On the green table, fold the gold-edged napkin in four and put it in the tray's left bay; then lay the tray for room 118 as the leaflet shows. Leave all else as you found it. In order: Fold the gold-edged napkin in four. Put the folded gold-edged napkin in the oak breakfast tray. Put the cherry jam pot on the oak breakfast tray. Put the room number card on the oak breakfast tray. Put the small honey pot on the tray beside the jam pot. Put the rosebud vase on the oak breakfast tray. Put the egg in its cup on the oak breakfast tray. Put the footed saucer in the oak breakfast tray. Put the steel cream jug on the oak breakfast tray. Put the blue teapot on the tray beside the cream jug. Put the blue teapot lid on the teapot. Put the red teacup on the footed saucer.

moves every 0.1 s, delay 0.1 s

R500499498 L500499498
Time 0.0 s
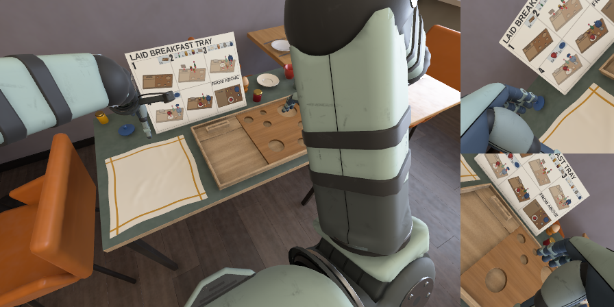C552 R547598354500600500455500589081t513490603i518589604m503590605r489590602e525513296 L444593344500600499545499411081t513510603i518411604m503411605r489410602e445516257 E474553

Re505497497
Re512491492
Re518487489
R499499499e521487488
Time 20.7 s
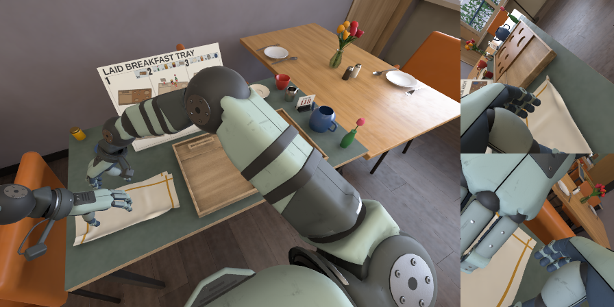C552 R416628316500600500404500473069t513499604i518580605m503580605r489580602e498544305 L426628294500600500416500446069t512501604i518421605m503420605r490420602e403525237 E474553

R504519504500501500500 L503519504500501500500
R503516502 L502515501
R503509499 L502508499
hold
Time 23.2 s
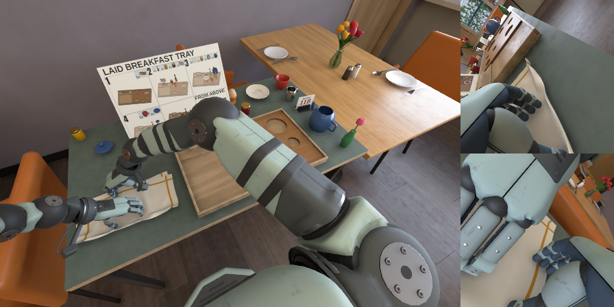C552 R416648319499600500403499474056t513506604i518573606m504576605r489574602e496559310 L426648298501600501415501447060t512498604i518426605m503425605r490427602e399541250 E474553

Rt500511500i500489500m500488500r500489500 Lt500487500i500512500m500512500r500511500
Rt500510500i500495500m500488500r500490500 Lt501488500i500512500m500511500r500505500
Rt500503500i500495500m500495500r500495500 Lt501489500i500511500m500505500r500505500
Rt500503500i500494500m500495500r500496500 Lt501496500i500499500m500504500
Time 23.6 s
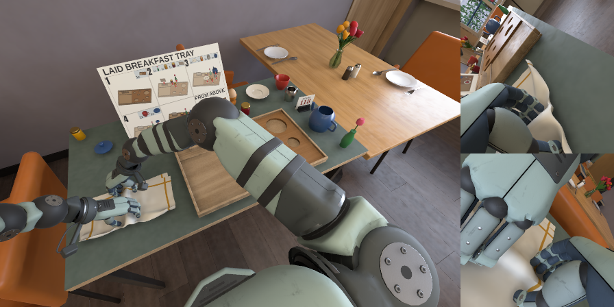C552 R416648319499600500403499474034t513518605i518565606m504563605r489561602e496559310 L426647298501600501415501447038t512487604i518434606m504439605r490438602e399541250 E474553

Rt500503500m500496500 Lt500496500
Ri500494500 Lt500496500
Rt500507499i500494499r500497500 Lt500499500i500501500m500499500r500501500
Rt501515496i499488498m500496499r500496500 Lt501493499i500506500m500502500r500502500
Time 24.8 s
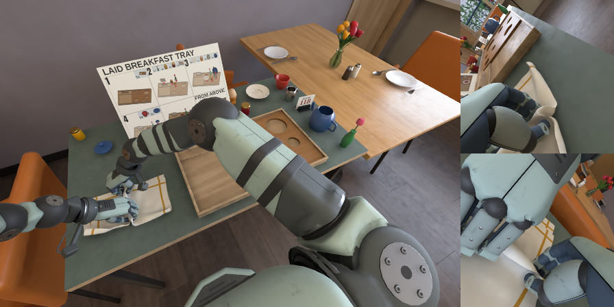C552 R416648319500600500403500474000t514538600i517550604m504551604r489550603e496559309 L426648298500600501415501447000t514462600i517448603m503450604r490448602e399541250 E474553

R502498499 L500498498m500505499
R502494499 L501494498t500493498i500507498m500505499r500503500
R502488500t500509496i500491497m500496499r500498499 L501488498i499507498m500505498
R502483500 L501484499i499508498m500506498r500502500
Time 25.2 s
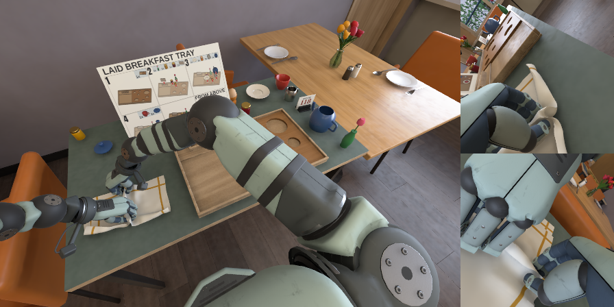C553 R417647318500600500403500474000t514538601i517550604m504549604r489548603e496558309 L426646297500600500415500447000t514462600i518449604m503451604r490452602e400539249 E474553

R502483499t500510496 L502483499t501492496r500502500
R502485499i499490497r500499500 L502486499t501491496i500509497m501506498r500502500
R502491499m500496499 L501492499i500509497m501506498r500502500
R501497500r500499500
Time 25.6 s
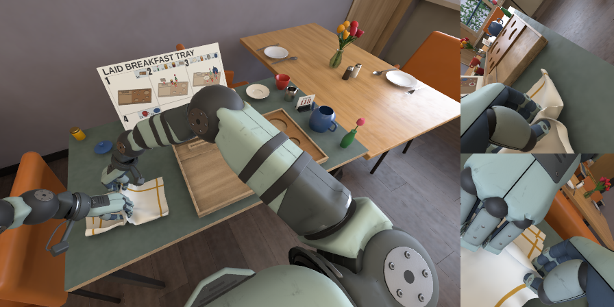C552 R417640319500600500403500474000t515538601i518550605m504549604r489546602e497553309 L426640297500600500415500447000t514462601i517449604m503452605r489453602e401535246 E474553

Rt500511495r500499500 Lt501490496i500509497m500506498
Ri500489496m500496498 Li500510497r500502499
Rr500499500 Lm500507497
L502499499t501489495
Rt500512495 Li500510496r500502500
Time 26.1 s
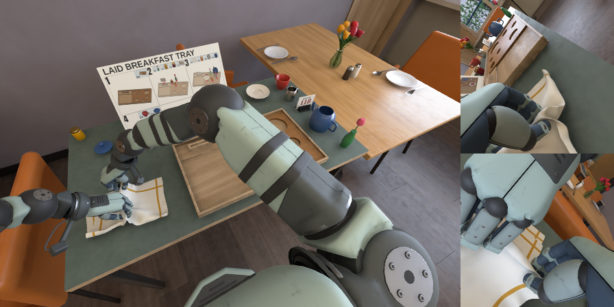C552 R417640319500600500403500474000t515538601i518549605m503548604r489545602e497553308 L426640297500600500415500447000t514462601i517450605m503453605r489454602e401534246 E474553

hold
Rm500495498
R502494500 L501495500
R502483500 L502483500
R503470500r500499500 L503471499
R504460499 L504461499
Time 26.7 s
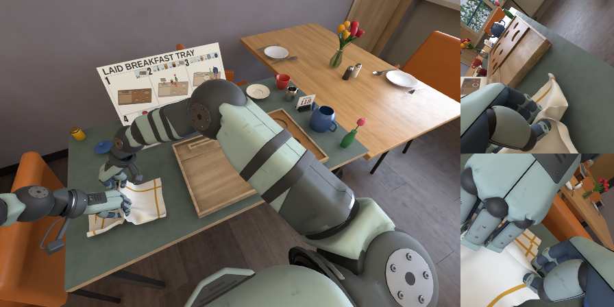C553 R417636319500600500403500474000t515538602i518550605m503548604r489545602e498550308 L426635297500600500415500447000t514462601i517450605m503453605r489455603e402532244 E474553

R509460501 L510461502
R521470506 L521470506
R530483511 L531483510
R536495515 L537495514500499500500
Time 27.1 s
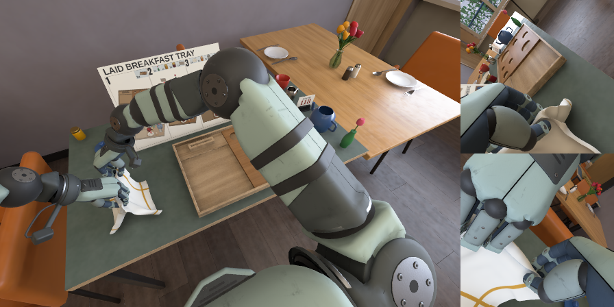C552 R421622321500600501403501474000t515538602i518550605m503548604r489544602e504539308 L430622299500600500415500447000t514462601i517450605m503453605r489455603e407523239 E474553

R538502515499499500500 L539502514
R538504513 L540504512
R538504512500499500500 L539504510500499499500e512505520
R537504511500499500500 L539504510
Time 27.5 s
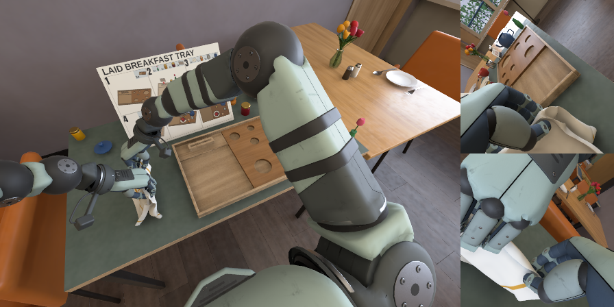C553 R438622327500600500404500473000t515538602i518550605m503548604r489544602e514533311 L448621305500600500416500446000t514462601i517450605m503453605r489455603e413521246 E474553

R537504510500499500500 L539504509501499500500
R536504510500498500500e524498510 L539504509501499500500
R536505510 L538505509500499500500
R536507511500499500500 L537507510500499500500
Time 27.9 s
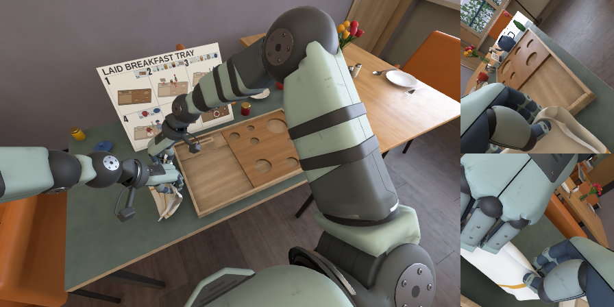C552 R454624332500600500404500471000t515538602i518550605m503548604r489544602e524530315 L465623310500600500417500445000t514462601i517450605m503453605r489454603e421523255 E474553

R534508511500499501500 L536509510500499500500
R532510511 L533511510500499500500
R531513512499500502500 L531513510
R529516512499500503500 L530515511500500501500
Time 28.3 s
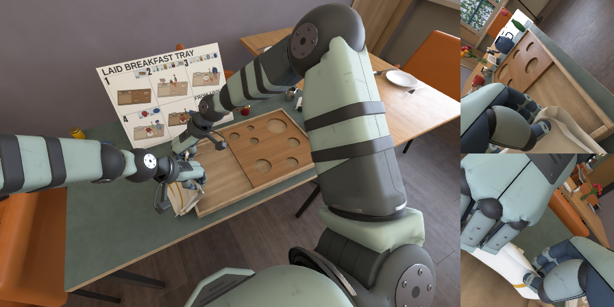C552 R468628337499600500404499471000t515538602i518550605m503548604r489544602e533530318 L479628315499600499417499444000t514462601i517450605m503453605r489454603e430526263 E474553

R527517512 L528516511
R527517512500500502500 L527517511500500501500
R526516512499499503500 L526516511499500501500
R525515511499499503500 L525515510499500501500e514521515
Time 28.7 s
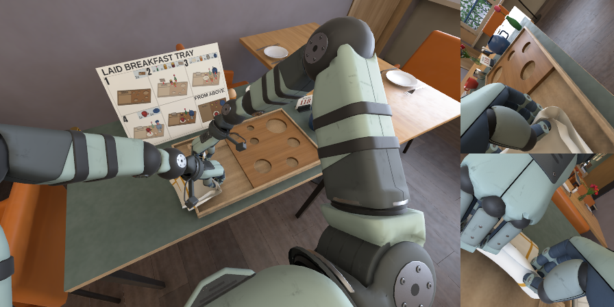C553 R480635343494600498405494470000t515538602i518550605m503548604r489544602e541535322 L491635321497600498417497444000t514462601i517450605m503453605r489454603e440532271 E474553

R523513510499500504500 L523513509500500501500e507523514
R520512509499500504500 L520511508500500502500e505523512
R517510507499500503500 L518510507499500502500e506522511
R515508507499500503500 L516509506e506520509
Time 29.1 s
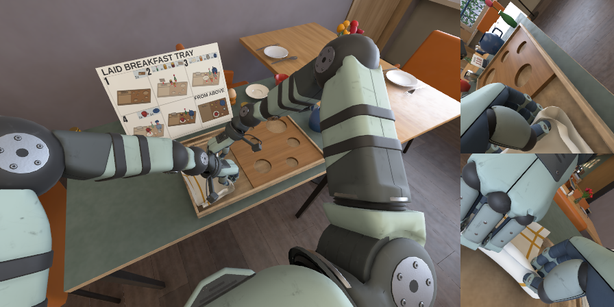C553 R490641348489599496405488470000t515538602i518550605m503548604r489544602e548542326 L500641325495600497418494444000t514462601i517450605m503453605r489454603e445541277 E474553

R512507505500500503500 L512507504500500501500e504517507
R506503502 L506504501
hold
L499500498500500500500
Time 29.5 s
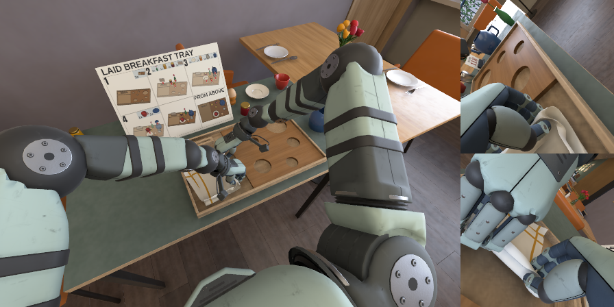C553 R494643350486599496406485470000t515538602i518550605m503548605r489544602e552546327 L505643327494600496418493444000t514462601i517450605m503453605r489454603e446547280 E474553

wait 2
Lm501507497
Rt499506497i499493497m500498499r500503501 Lt500494498i500506498m501503498r500498500
Rt498493501i499502499m500505500r500510501 Lt499507502i500498500m501495500r500493500
Rt498483503i499509500m500510501r500515500 Lt498517503i500492500m500489500r501488500
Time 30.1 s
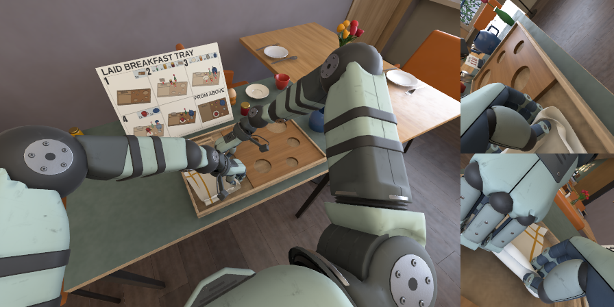C553 R494643350486599496406485470000t515538602i518550605m503548605r489545602e553546327 L505643327494600496418492444000t514462601i517450605m503452605r489454603e447547280 E474553

Rt498481503i500511501m500511501 Lt499519503i500490501m500488500r501491499
Ri500508501 Lm500492500r500492499
Rt500494500m500503500r500503500 Lt500506500i500497500m500497500
hold
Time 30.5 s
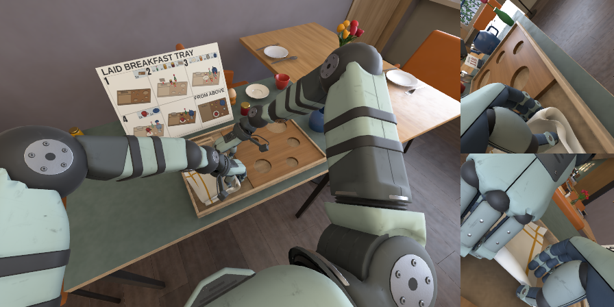C553 R494643350486599496406485470026t513521604i518559605m503559605r489559602e552546327 L505643327494600496418492444027t513480604i517441605m503441605r490442602e447547280 E474553

R500499499 Lr500499500
R505499501501500497500 L505499502501500499500e499508503
R511500504501500494500 L511499505502500497500e498512504
R515499506502500492500 L515499506503500496500e501514505
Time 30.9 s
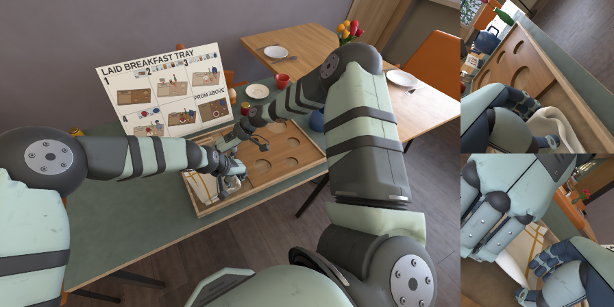C553 R495643350487599497405487470028t513519604i518560605m503560605r489560602e552545327 L506643328494600496418493444029t513481604i517440605m503440605r489440602e446548280 E474553

R516497507503500492500 L516498506503500497500
R512486504502500494500 L513486504502500498500
R507473501501500496500 L508473502501500498500
R503471499 L503472500
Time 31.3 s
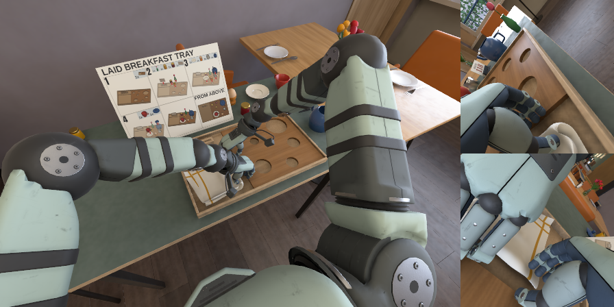C553 R501641353498600499405498470028t513519604i518560605m503560605r489560602e551541325 L512641330499600500417499444029t513481604i517440605m503440605r489440602e448551281 E474553

R500477499 L500477499
R500488499 L499487499
hold
hold
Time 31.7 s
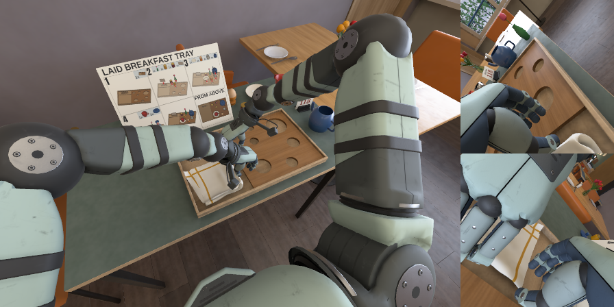C552 R502632354500600500405500470028t513519604i518560605m503560605r489560602e552534322 L513632331500600500417500444029t513481604i517440605m503440605r489440602e447545279 E474553

hold
hold
hold
R499498498 L499499498
R498498498 L498499497
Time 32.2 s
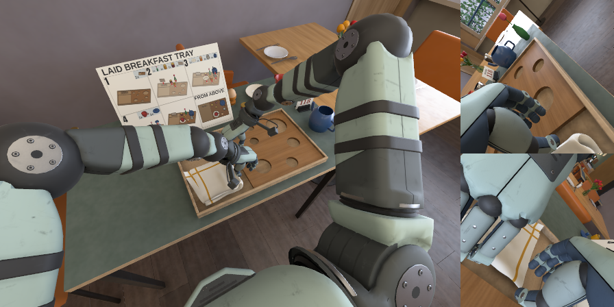C553 R502632354500600500405500470028t513519604i518560605m503560605r489560602e552534322 L513632331500600500417500444029t513481604i517440605m503440605r489440602e447545279 E474553

R498499498
hold
hold
R502488498500502500500t500498501i500501500m500501500r500502500 L493490496500499500500
R505476498500503500500t500495501i500505500m500505500r500505500 L484480493500497500500
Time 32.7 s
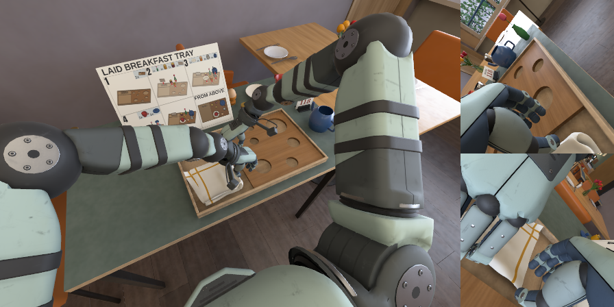C553 R502632354500600500405500470028t513519604i518560605m503560605r489560602e552534322 L513632331500600500417500444029t513481604i517440605m503440605r489440602e447545279 E474553

R508463497501505500500t500492500i500508500m500508500r500508500 L474471488501496500500
R510454497500507500500t500490500i500510500m500510500r500510500 L466466484500495500500
R512450497500509500500t500489500i500511500m500511500r500511500 L462463483500494500500
R515452498500510500500t500490500i500509500m500509500r500509500 L461463483500493500500e466476472
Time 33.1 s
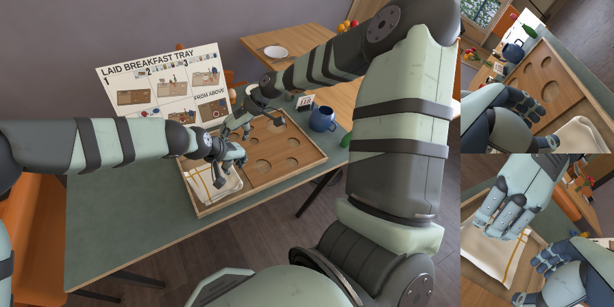C553 R504620353500600500403500476040t513513605i518566605m503566605r489566602e558525314 L504622327500600501420500440029t513481604i517440605m503440605r489440602e437534272 E474553

R520462498500513500500t500494500 L461464483500493500500e467479469
R524473498499516500500 L460466483499494500500
R526483498499517500500 L457473482499493500500
R526490498500517499500e518494481 L453480481500492500500
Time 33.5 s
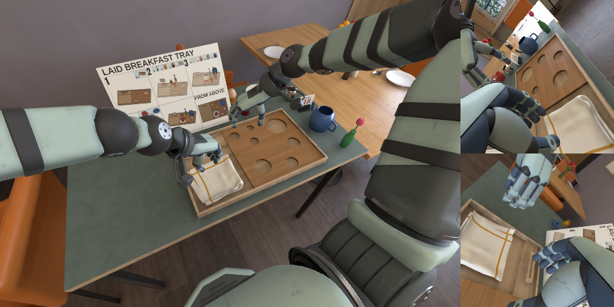C552 R514600354499600500400499497061t513502605i518576606m503576605r489577602e567516302 L485605319500600500428500431029t513481604i517440605m503440605r489440602e423524258 E474553

R525495498500517499500 L450488479500492500500
R525498498500517500500 L448494479500492500500
R523501498500515500500 L448497479500492500500
R520504499500513500500e496493492 L449498479499491500500
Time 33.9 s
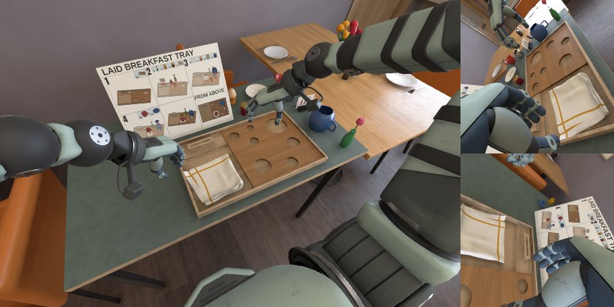C552 R526598354500600500403500523062t513502605i518576606m503576605r489577602e575513294 L464599311500600501436501423029t513481604i517440605m503440605r489440602e409521241 E474553

R515505499500510499500e489493496 L449498479499491501500
R510503499500507499500e492496498 L448498478500492501500
R505501499e497499500 L448497478500492500500
L449497478500491500500
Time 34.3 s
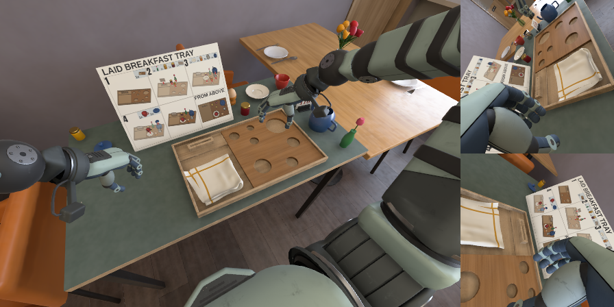C552 R532599354500600500407500537062t513502605i518576606m503576605r489577602e573511291 L445598303500600500446500416029t513481604i517440605m503440605r489440602e398524223 E474553

L450497479500491500500e484519463
L450498479499492501500e483525466
R500500499 L451499480499492501500e483533471
L453501481499492500500e483538475
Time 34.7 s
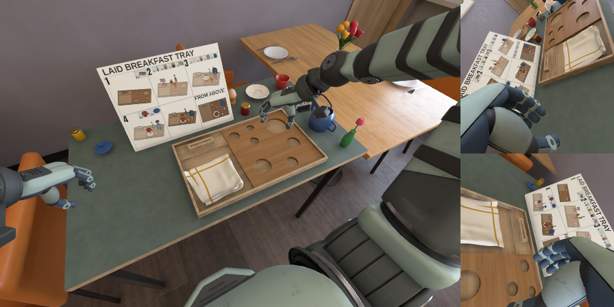C552 R533600354500600500408500539062t513502605i518576606m503576605r489577602e573511291 L419597293500600501459501409029t513481604i517440605m503440605r489440602e390534205 E474553

L455502481500492500500e487537480
L458503482500493501500e491532483
L461503483499494501500e494526488
L464503484499494501500e496521490
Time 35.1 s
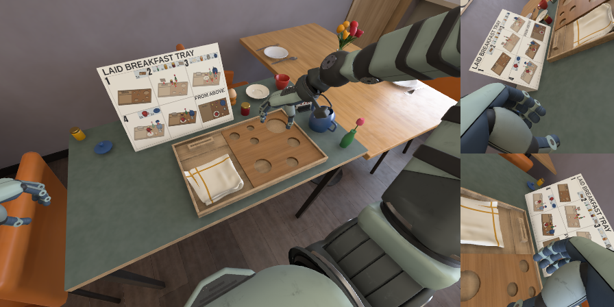C552 R533600354500600500408500539062t513502605i518576606m503576605r489577602e574511291 L400598285501600501469501405029t513481604i517440605m503440605r489440602e385550195 E474553

L472503488500495501500
L481502492500496500500
L490500496
L498499498
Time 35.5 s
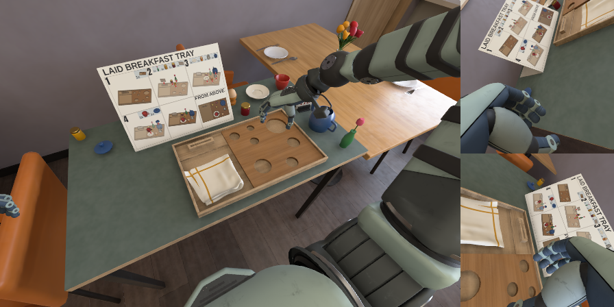C552 R533600354500600500408500539062t513502605i518576606m503576605r489577602e573511291 L387600280500600501476501403029t513481604i517440605m503440605r489440602e384558191 E474553

hold
hold
hold
hold
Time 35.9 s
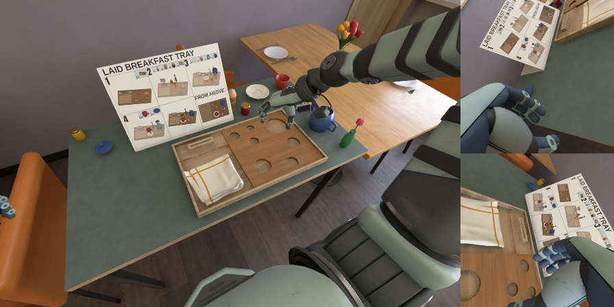C552 R533600354500600500408500539062t513502605i518576606m503576605r489577602e573511291 L386600279500600500477500403029t513481604i517440605m503440605r489440602e384558191 E474553

L501499500
R502500500 L502499500
L502500500
hold
hold
